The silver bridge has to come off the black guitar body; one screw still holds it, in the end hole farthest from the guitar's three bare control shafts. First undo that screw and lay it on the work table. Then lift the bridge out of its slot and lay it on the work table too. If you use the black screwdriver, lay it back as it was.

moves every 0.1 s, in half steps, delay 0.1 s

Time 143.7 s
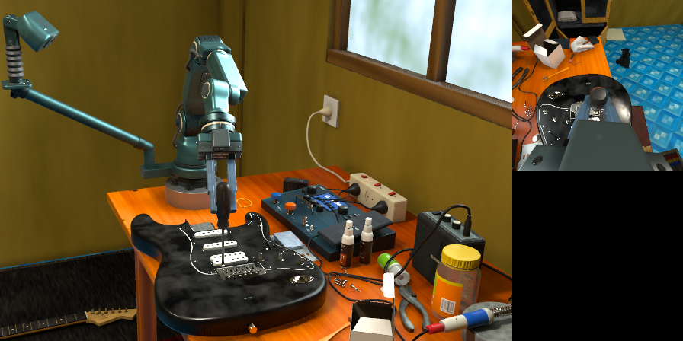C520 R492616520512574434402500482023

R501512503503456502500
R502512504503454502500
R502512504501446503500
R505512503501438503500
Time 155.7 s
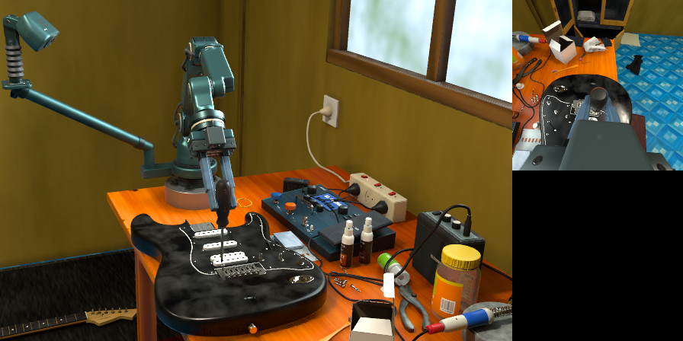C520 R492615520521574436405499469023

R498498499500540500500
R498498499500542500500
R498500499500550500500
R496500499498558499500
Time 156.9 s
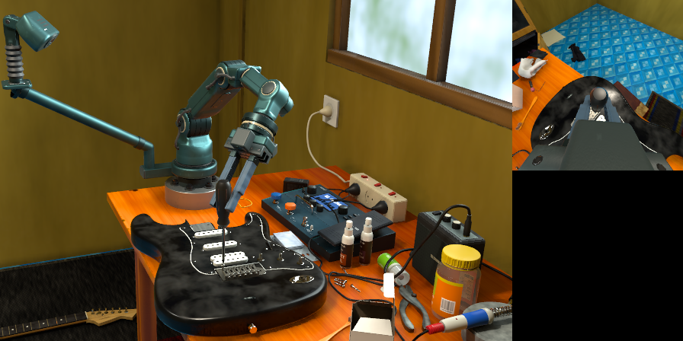C520 R491615521462574445418500557023

hold
hold
R500500500499500502500
R500502500
R500510500
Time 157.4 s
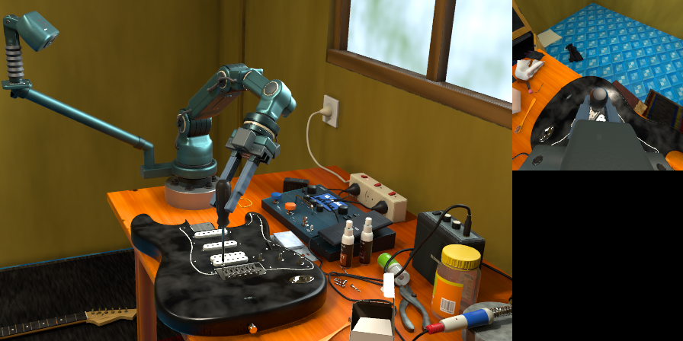C520 R491615521460574446419500559023

R500516500497498501500
R503514499498480499500
R504510501500460500500
R504510501500440500500
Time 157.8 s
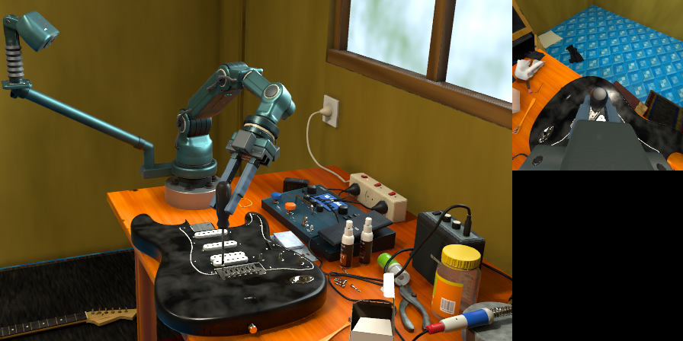C520 R491616521463573443416500555023

R504510501503426499500
R503512502503422499500
R505512503503424499500
R504512505503434499500
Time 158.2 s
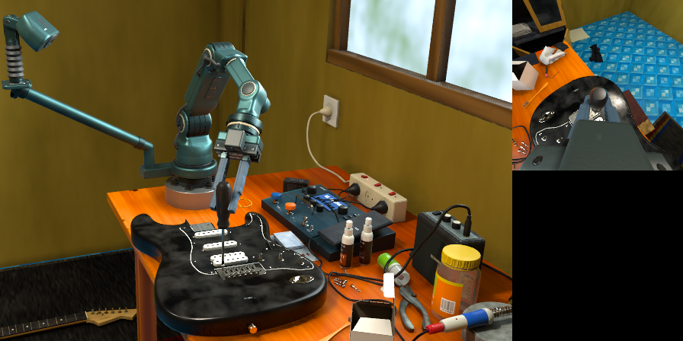C520 R491616520484573433403500524023

R502512504503446499500
R501512503504454501500
R501512503504460501500
R501512503503462502500
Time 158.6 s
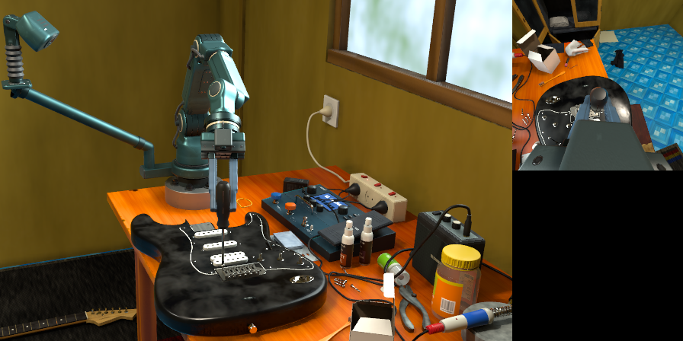C520 R492616521507572431400501490023

R502512504503462502500
R502512504503460502500
R502512504505458503500
R502512504504450505500
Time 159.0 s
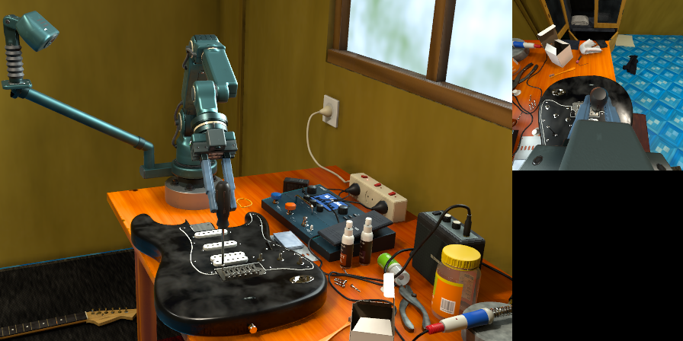C520 R492616521523572435405501467023

R502512504502442504500
R504512505502432504500
R504512505502424504500
R504510505502424504500
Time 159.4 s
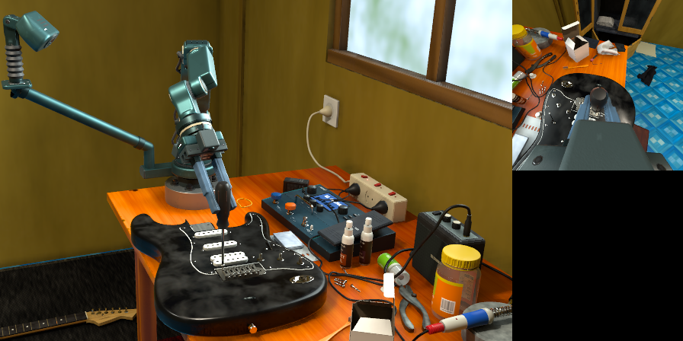C520 R493616521542572445420501440023

R501510506501430503500
R502508504501456503500
R502502501501490503500
R501498498501526503500
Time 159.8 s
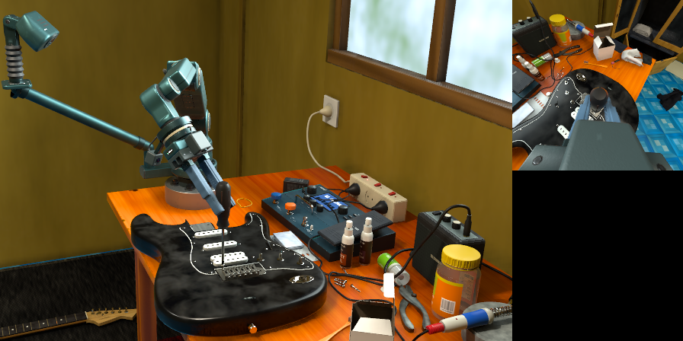C520 R493616521557572462444500417023

R499492497501554503500
R498490496502570501500
R495492497502574501500
R494496498500568500500
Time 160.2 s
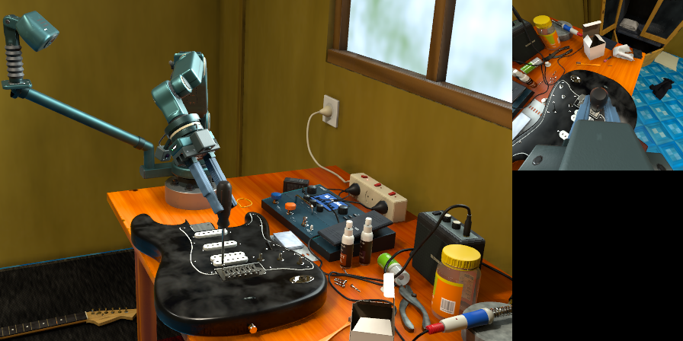C520 R493615521546574450427500432023

R496498499500560500500
R498496499498552499500
R498496499498546499500
R498498499498540499500
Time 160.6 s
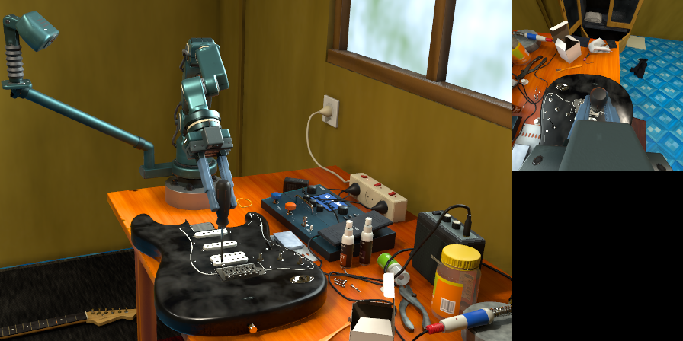C520 R492615520525574438407500462023

R498498499498538499500
R498500499500538500500
R498498499500540500500
R497500501500548500500
